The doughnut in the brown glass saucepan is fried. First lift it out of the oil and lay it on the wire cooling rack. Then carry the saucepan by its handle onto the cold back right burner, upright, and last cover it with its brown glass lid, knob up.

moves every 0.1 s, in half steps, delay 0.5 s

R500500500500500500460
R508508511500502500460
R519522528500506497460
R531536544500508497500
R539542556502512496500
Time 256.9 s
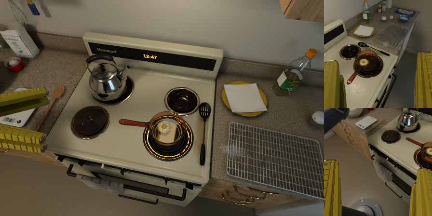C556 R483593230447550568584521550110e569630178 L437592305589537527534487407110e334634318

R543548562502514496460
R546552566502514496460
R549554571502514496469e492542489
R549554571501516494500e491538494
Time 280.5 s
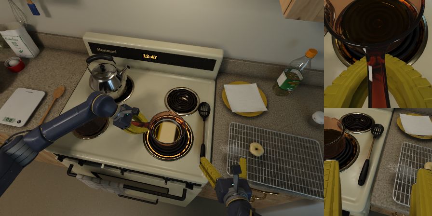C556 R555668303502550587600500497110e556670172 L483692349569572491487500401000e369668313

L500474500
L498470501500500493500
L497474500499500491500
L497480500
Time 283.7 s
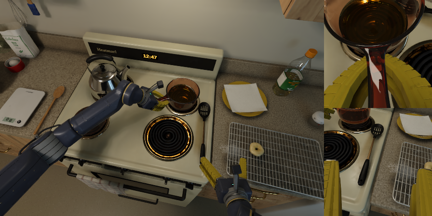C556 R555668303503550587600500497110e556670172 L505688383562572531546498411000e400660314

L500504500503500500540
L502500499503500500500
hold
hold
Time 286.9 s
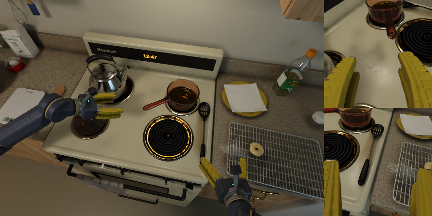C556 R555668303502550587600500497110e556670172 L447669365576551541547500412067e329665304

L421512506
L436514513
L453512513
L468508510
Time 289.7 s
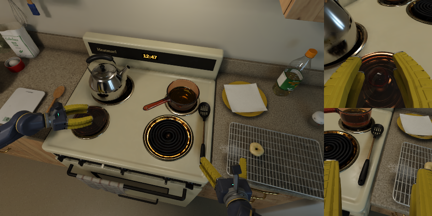C556 R555668303502550587600500497110e556670172 L416687366580542542547500412037e303664285

L501466502
L501464502
L500464500
L499470498
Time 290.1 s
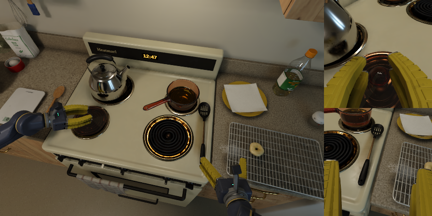C556 R555668303502550587600500497110e556670172 L416687366580543542547500412033e303664285

L499478498
L500484500
hold
hold
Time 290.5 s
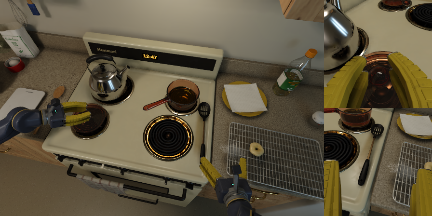C556 R555668303503550587600500497110e556670172 L416680366580543542547500412033e302660287

hold
L522490497
L548482496500498500500
L567474495500496500500
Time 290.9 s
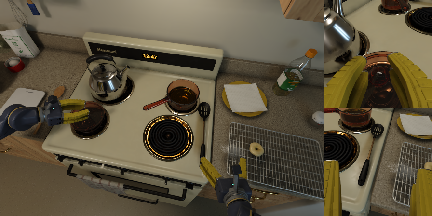C556 R555668303503550587600500497110e556670172 L416676366580543542547500412033e302658287

L578470492500496500500
L585468489502496499500
L592466489502496499500
L592466489500496500500
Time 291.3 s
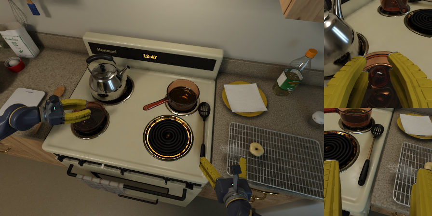C556 R555668303503550587600500497110e556670172 L422675366580543543547500412033e305660290

L592466492500496500500
L592470499500496500500
L591476508500496500500
L590484518500496500500
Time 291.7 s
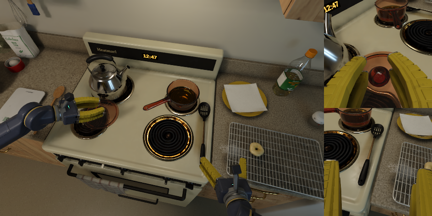C556 R555668303503550587600500497110e556670172 L440668364578542545550500413033e321667297

L590490528498496501500
L588496536498494501500
L587498541498494501500
L586500543
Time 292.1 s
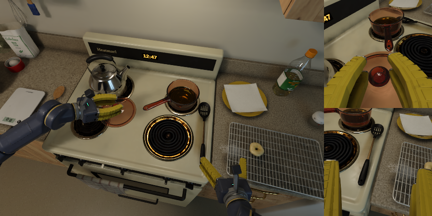C556 R555668303503550587600500497110e556670172 L460662364577543548553500415033e342671305

L586500543500496503500
L587500541500494503500
L587500541498494501500
L587500544498494501500
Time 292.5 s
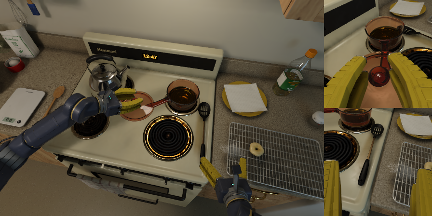C556 R555668303503550587600500497110e556670172 L480661371575544550556500417033e364671311

L586502543e596462501
L582504540500496503500e586450504
L574506536500496503500e573438507
L566508532498496504500e566434507
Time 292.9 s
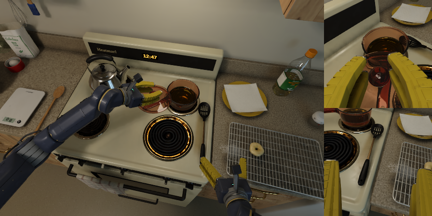C556 R555668303503550587600500497110e556670172 L500661381573546552558500419033e386667313

L555512530496496505500e565442499
L542518525e559460490
L531522517497500502500
L521522512497500502500
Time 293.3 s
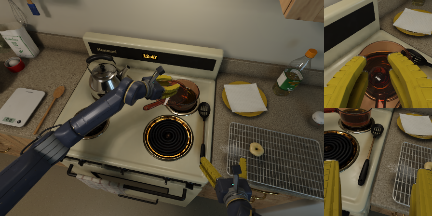C556 R555668303503550587600500497110e556670172 L518661390570547553560500420033e406656314

L514520510
L505516507
L502510503
L507506507
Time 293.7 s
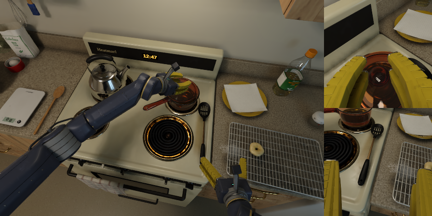C556 R555668303503550587600500497110e556670172 L529665395568550553561500421033e419646313

L512502511
L508504504503500498500
L497506500507500493500
L492510496509500489500
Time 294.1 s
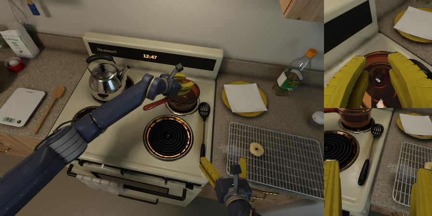C556 R555668303503550587600500497110e556670172 L531668396568551553561500421033e424645311

L492508496508500490500
L497504495504500492500
hold
hold
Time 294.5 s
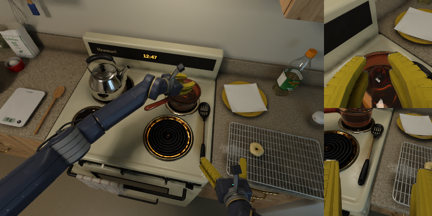C556 R555668303503550587600500497110e556670172 L532669398569548554561500421033e425645310

hold
L500502500500500500527
hold
hold
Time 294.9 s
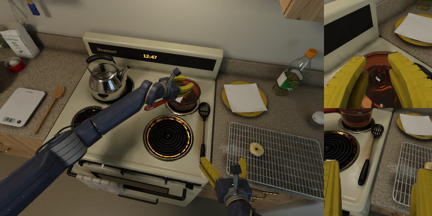C556 R555668303502550587600500497110e556670172 L531670397572542556561501421033e422651310

hold
hold
hold
L495494496
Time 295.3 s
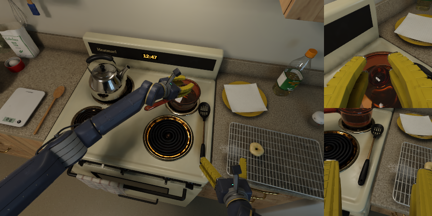C556 R555668303503550587600500497110e556670172 L531670397572542556561501421037e422651310

L486482490
L476472483498500501500
L467466474
L455464468497502502540
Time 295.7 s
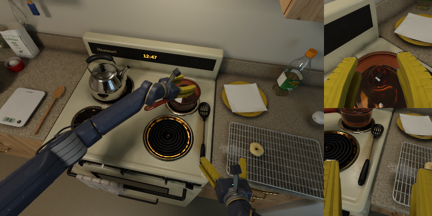C556 R555668303502550587600500497110e556670172 L531670397572542556561501421061e422651310

L445464463496506505540
L436466457495508506540
L428472450494510509540
L422476447492510510540
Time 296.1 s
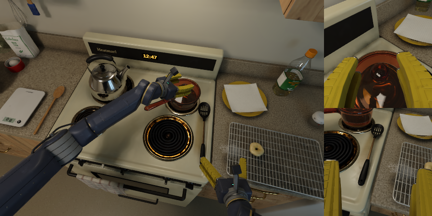C556 R555668303502550587600500497110e556670172 L526665393571543556561500421061e413653313

L420474448492512510539
L427476451492512510500
L436480457492510510500
L450484467493508507500
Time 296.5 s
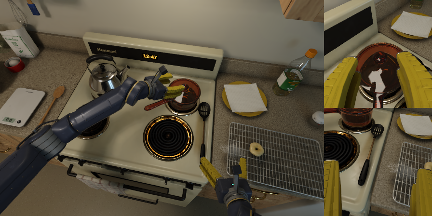C556 R555668303502550587600500497110e556670172 L513657384572547551558501418071e395654318

L467488477496506505500
L481494487
L494498495498502501500
hold
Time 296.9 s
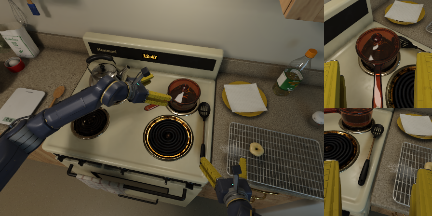C556 R555668303502550587600500497110e556670172 L497652373571555544552501415110e378650321

hold
hold
hold
hold
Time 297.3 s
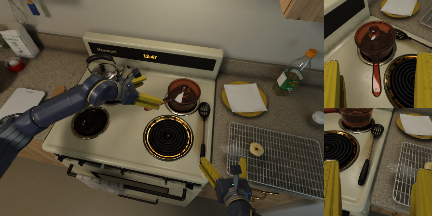C556 R555668303502550587600500497110e556670172 L492651369571557541550501413110e372648322

hold
hold
hold
hold
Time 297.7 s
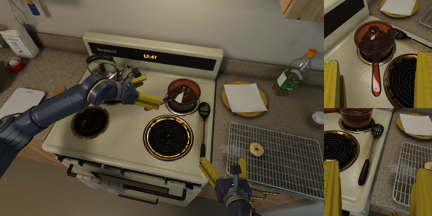C556 R555668303502550587600500497110e556670172 L492651370571557541550500413110e373648322

hold
hold
hold
hold
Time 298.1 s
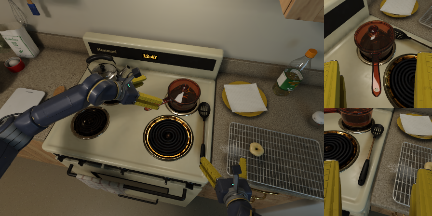C556 R555668303502550587600500497110e556670172 L492651370571557541550500413110e373648322

hold
hold
hold
hold
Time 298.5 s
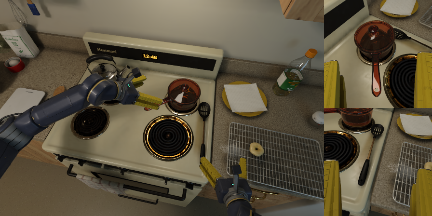C556 R555668303502550587600500497110e556670172 L492651370571557541550500413110e373648322

hold
hold
hold
hold
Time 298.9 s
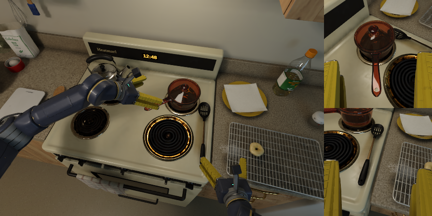C556 R555668303502550587600500497110e556670172 L492651370571557541550500413110e373648322

done
